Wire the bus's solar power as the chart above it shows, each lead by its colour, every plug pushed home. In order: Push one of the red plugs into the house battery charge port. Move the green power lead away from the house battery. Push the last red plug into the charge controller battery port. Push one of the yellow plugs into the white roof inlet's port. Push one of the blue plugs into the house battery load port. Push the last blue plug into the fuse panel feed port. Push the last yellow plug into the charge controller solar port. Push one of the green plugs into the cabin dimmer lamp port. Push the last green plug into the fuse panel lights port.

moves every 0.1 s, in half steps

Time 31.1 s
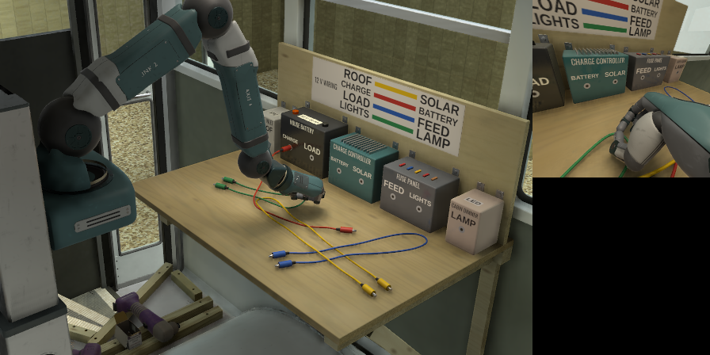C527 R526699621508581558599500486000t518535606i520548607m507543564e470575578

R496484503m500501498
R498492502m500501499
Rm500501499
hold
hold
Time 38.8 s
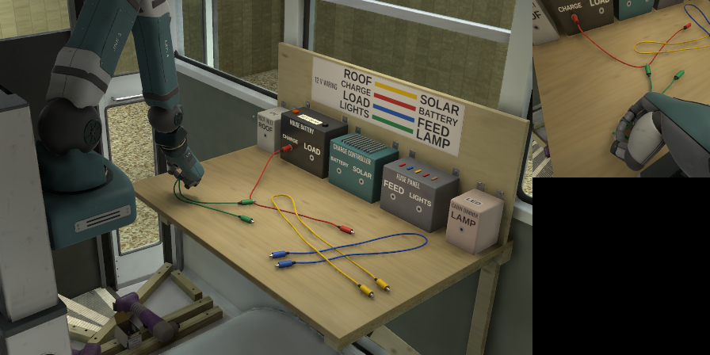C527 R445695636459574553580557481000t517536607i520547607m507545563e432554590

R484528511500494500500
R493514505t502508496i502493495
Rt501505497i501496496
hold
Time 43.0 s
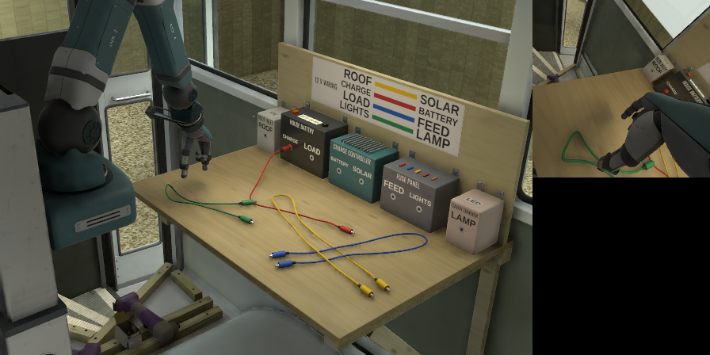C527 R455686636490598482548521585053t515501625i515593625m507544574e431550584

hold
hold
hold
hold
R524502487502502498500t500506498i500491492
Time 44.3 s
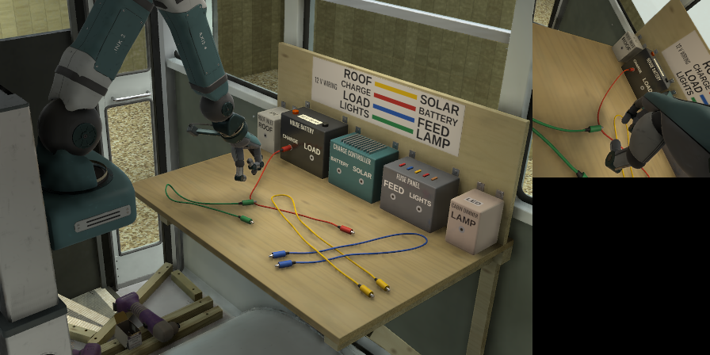C527 R490684618511598484554508584020t516522609i517571608m506544573e443550575

R598492447495494472500t500494498i499507499
R598492447493494473500
R596496450493494473500
R596500448491494473500t500498499
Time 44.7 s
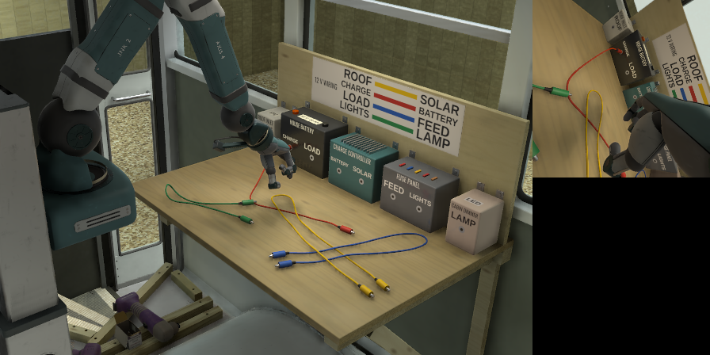C527 R514682606533592480550501586029t516517607i516578608m506544574e451552570

R596504448489496474500
R596512448489498476500
R592520450490500479500
R583536456491502483500
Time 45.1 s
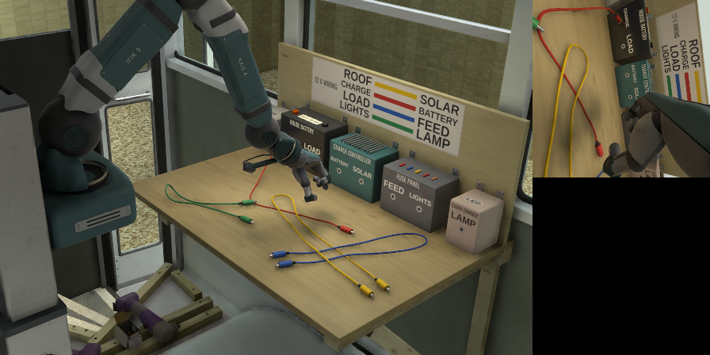C527 R532684597547585474549499587030t516516607i516578608m506544574e461559567

R572550462492502489500
R548550475497502493500
R524542485499502496500
R507524495
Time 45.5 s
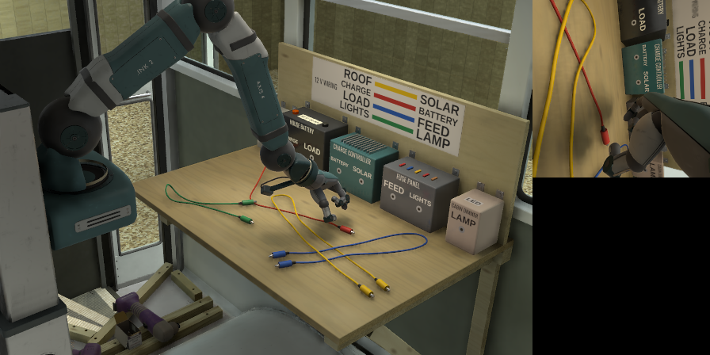C527 R544694591551581470551500586030t516516607i516578608m506544574e471569567

hold
hold
hold
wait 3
R511512494505504493500t500504499i500495500
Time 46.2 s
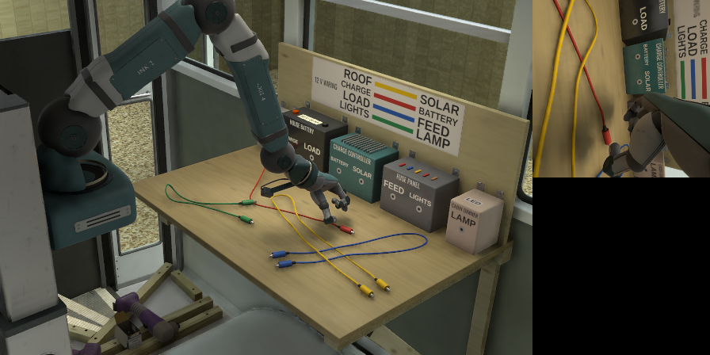C527 R544695591552580470551499586030t516516607i516578608m506544574e472570567

R522526488512508486500
R522534486512508486500t501506499i501495500
R516534489508506488500i501495500
R509526494i501495500
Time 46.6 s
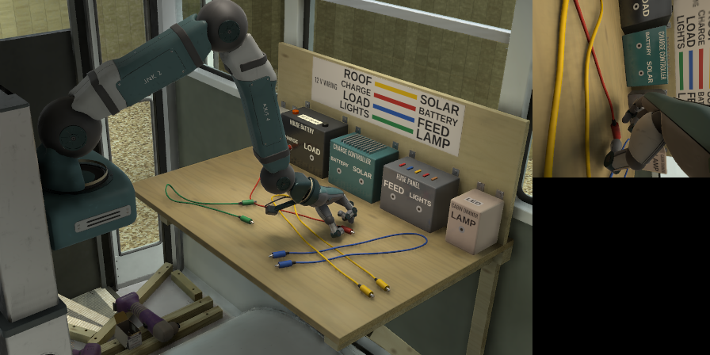C527 R548702588557578473555489583021t517521606i517572608m506544574e478578567

R506518497i500495500
R502510498t500501500i500495500
Rt500503501i500495500
Rt501503501i501495500
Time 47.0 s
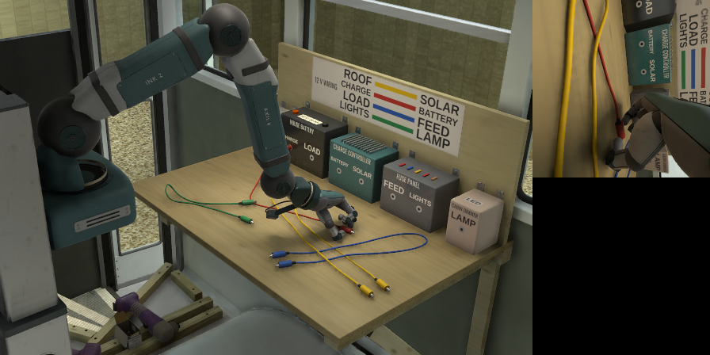C527 R549704588557577473555488583015t516525605i517565608m506544574e479580567

Rt502503501i501495500
Rt502504501i501495500
Rt502504501i500495500
Rt502504501i500495500
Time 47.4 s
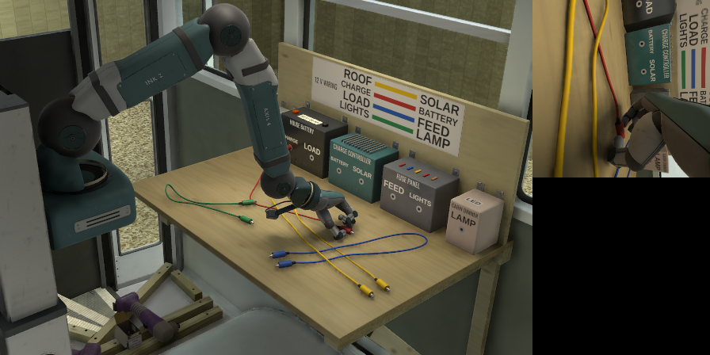C527 R549704588557577473555488583008t516528606i518559608m506544574e479580567

Rt502504500i500495500
Rt502504500i501495500
Rt502502500i500499500
R500502502494496501500t502501499i501498498m500500499
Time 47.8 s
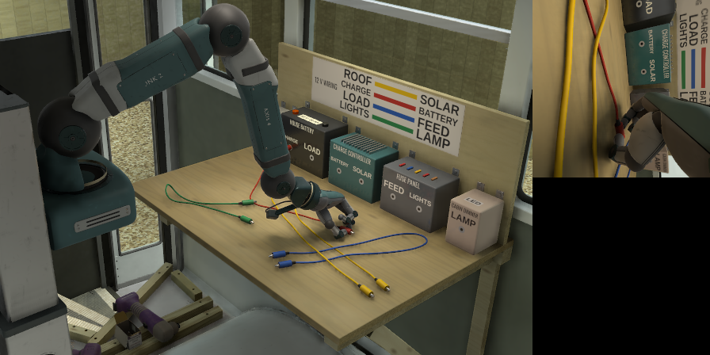C527 R549704588557577473555489583004t516531606i519557609m506544574e479581567

R500502502489492504500t502503498i501496497m500500497
R500502502485492507500t502504498i501494497
R500502500487492506500m500500497
R500502500491494504500t501504498m500500497
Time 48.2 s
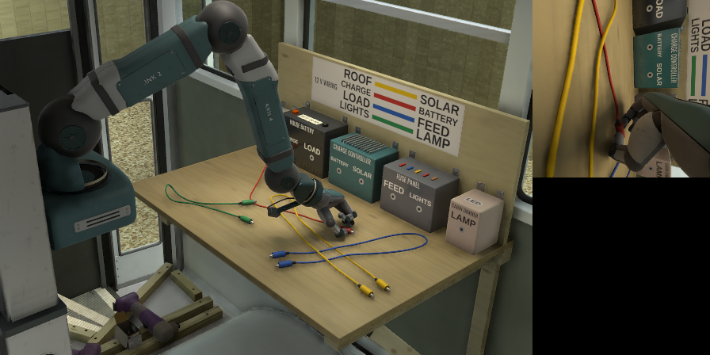C527 R549704588556577469550498586003t517532607i519557608m506544571e478579567

Rm500500497
Rm500500497
hold
R500502500500502502500t500503499i501495498m500500498
R500502500503504506500t500501499i500498499m500500501
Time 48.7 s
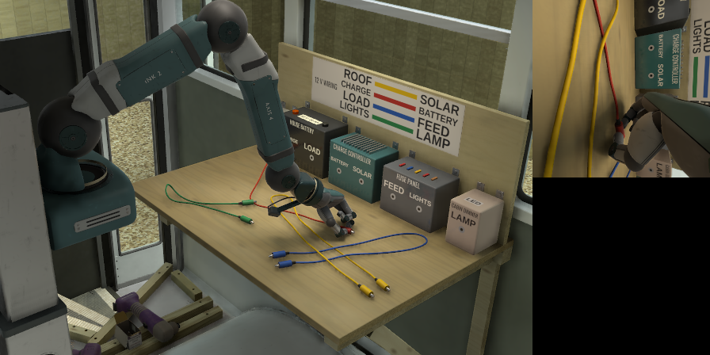C527 R549704588556577468550500587003t517533607i519557608m506544567e478579567

R500502500506506509500t500499500i500501500
Rt500496501i499503500
R500502500502502502500i500503500
Rt501498500
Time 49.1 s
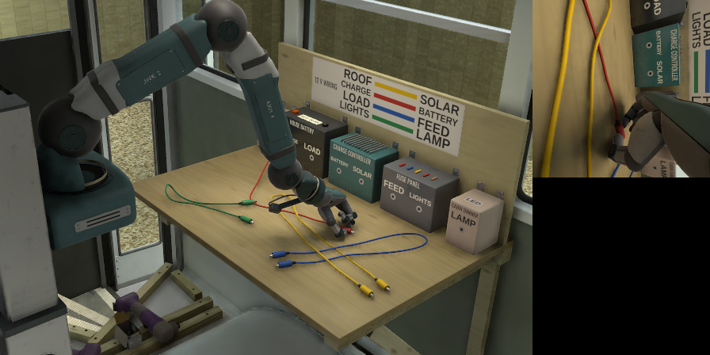C527 R549704588552580469552500585006t517530607i518559608m506544569e477578567

hold
hold
Rt501505499i500495500m500500506
hold
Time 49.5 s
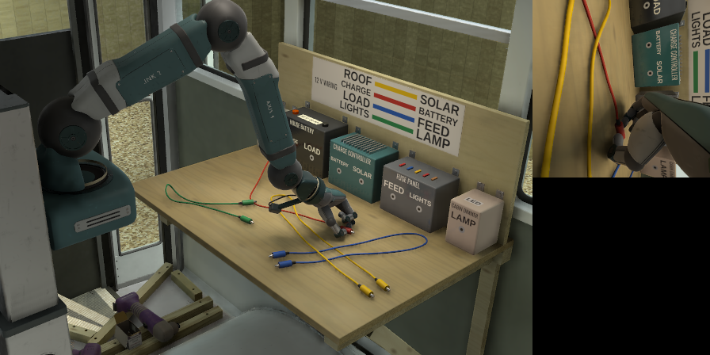C527 R549704588552580469553499585004t517532607i518558608m506544572e477578567

hold
Ri500498498m500500501
Rt501509496i502492495m500500497
Rt502515492i503486491
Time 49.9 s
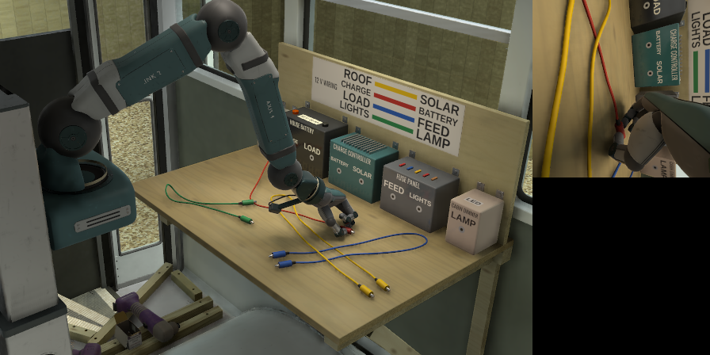C527 R549704588552580469553499585003t517533606i519558608m506544573e477578567

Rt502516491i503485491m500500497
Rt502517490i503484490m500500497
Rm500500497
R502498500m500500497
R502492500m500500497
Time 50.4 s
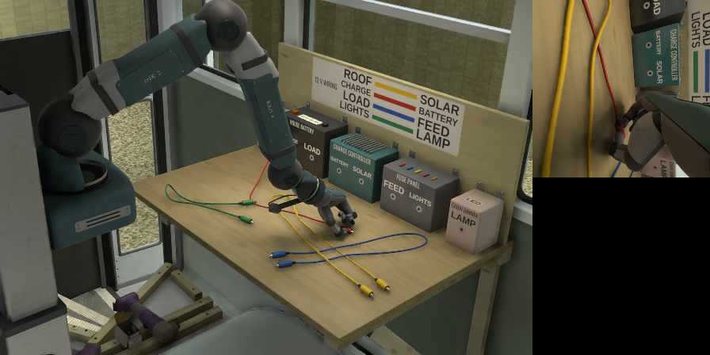C527 R549704588551580469553500585002t517533607i519558608m506544569e477578567

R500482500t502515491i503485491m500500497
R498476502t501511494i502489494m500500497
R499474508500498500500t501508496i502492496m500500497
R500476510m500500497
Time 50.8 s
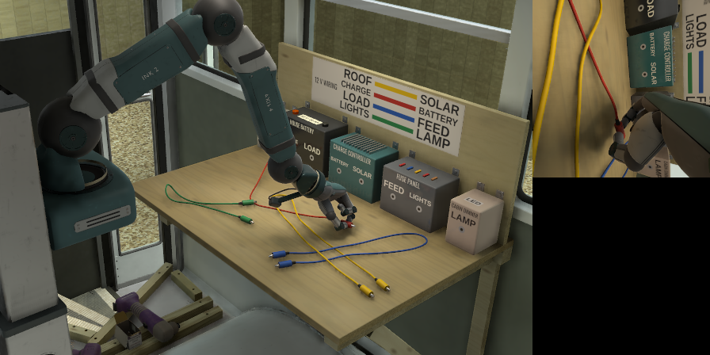C527 R549699589552580469552499585002t518533607i519558608m506544565e475575567

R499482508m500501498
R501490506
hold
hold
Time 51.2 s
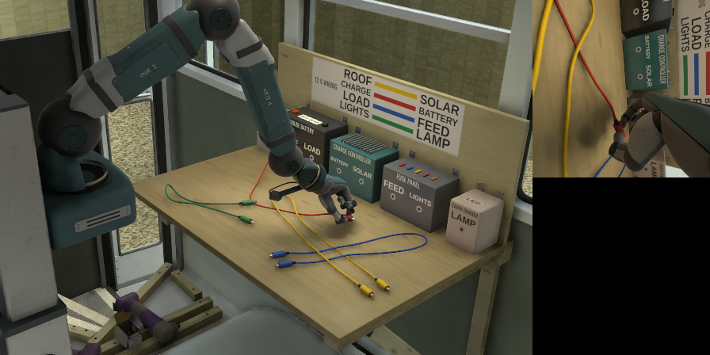C527 R549697590552580469552499586003t518533607i520558608m506545563e474573567

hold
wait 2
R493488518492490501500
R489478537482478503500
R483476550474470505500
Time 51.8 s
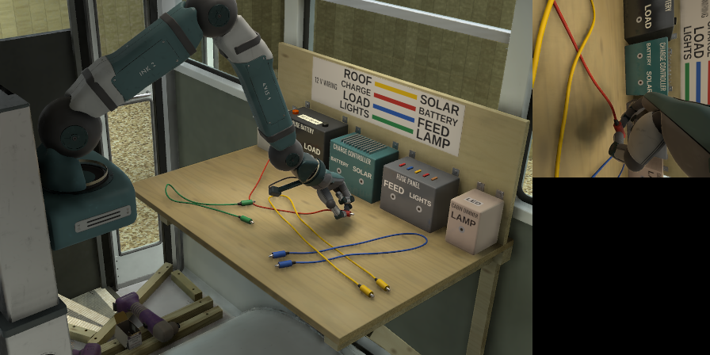C527 R548694594553578468545506589003t518533607i520558608m506545563e472571568

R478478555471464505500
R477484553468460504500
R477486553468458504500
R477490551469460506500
